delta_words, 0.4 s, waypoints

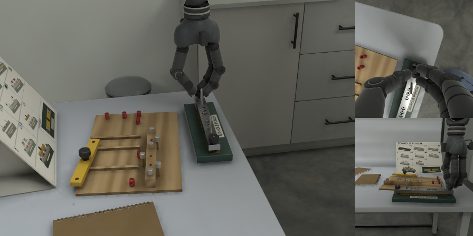R 36 479 1031, 0 100 0, 95 0 32, 8, tips 0 -16 177, 15 14 178, -15 15 178. Camera 553, -2 48 88, 100 3 0

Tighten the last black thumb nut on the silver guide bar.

R up 6 away 2 cw 27 close 2t500500500i500500501m500499500
